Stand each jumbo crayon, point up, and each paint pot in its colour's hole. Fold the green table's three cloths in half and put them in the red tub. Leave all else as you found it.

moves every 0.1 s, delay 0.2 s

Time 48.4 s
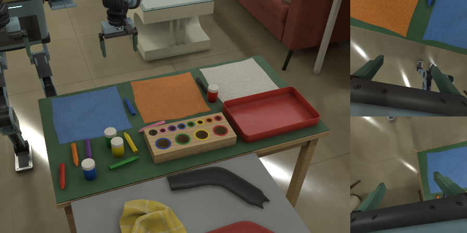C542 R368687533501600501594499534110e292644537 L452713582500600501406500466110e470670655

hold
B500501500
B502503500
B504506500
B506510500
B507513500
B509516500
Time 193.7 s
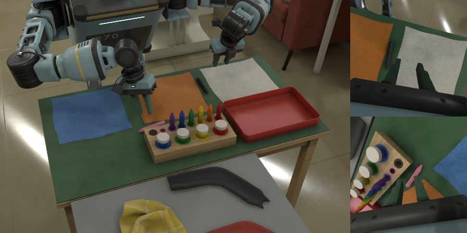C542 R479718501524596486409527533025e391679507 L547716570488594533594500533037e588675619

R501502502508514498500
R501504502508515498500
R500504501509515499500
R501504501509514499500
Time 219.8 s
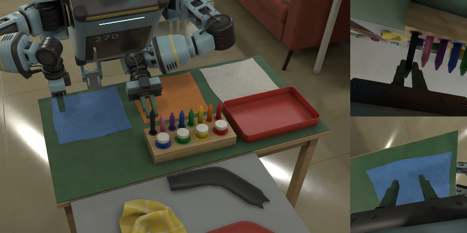C542 R406725518500600500468500595046e330678529 L487713490528531409595499530015e543676558

hold
L500502500
L499503500
L500503500
L500503500
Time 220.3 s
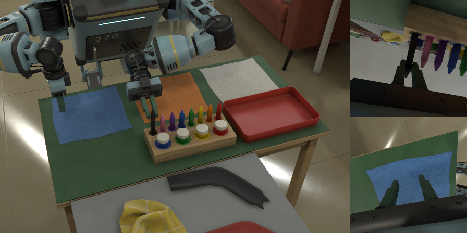C542 R406725518500600500468500595046e330678529 L487713490529531409595499530015e543676558

L500504500
L500505500
L500506500
L500506500
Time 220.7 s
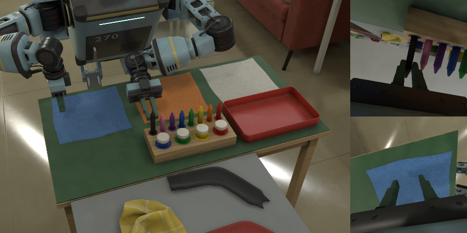C542 R406725518500600500468500595046e330678529 L487715490529531409595499530015e543677558

L500505500
L500505500
L500506500
L500506500
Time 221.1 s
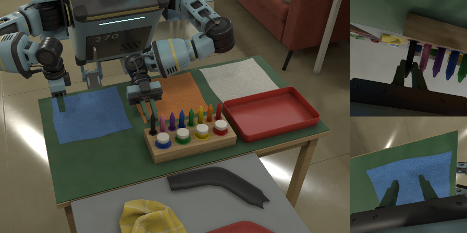C542 R406725518500600500468500595046e330678529 L487717490528531409595499530015e542679558

L500505500
L500505500
L500506500
L500506500
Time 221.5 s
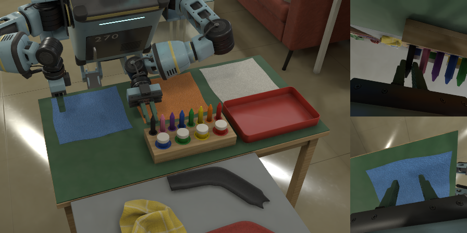C542 R406725518500600500468500595046e330678529 L487720490528531409595499530015e542680558

L500500500
hold
hold
hold
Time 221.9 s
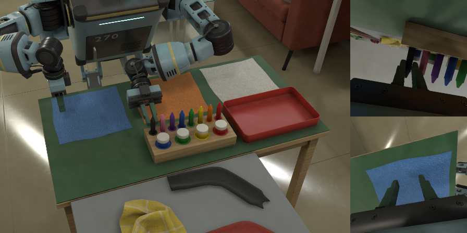C542 R406725518500600500468500595046e330678529 L487721490529530409595499530015e542681558

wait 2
L500500500500500500510
L501500500500500500506
hold
L500500500
hold
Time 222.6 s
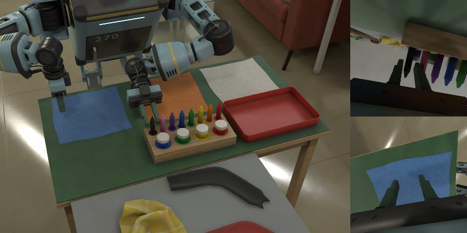C542 R406725518500600500468500595046e330678529 L487721490528531409595499530021e542681558

hold
hold
hold
hold
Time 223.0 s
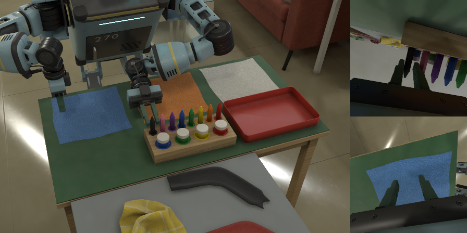C542 R406725518500600500468500595046e330678529 L487721490528531409595499530021e542681558

hold
L496495511
L492490522500499501503
L490486529501498502500
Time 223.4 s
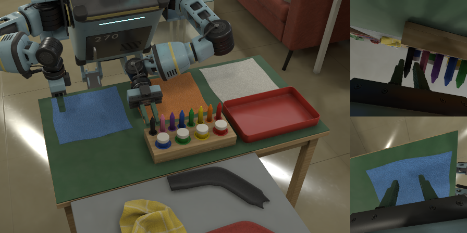C542 R406726518500600500468500595046e330678529 L487721491529531409595499530021e542681558

L489485531502496504500
L489491525504492507500
L490499517506488510504
L491502512506487511500
